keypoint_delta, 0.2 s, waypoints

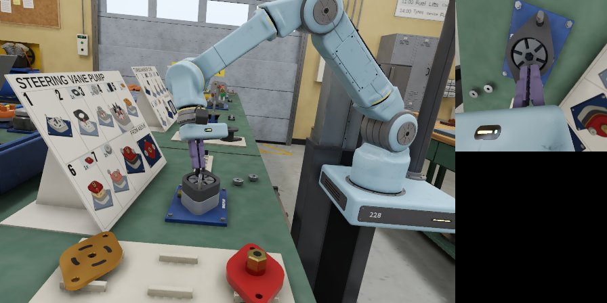R -47 216 638, 21 91 -35, -87 0 -50, 3. Camera 312, 3 28 96, 100 -9 0

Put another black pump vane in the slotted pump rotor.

R501506500495500498503500503
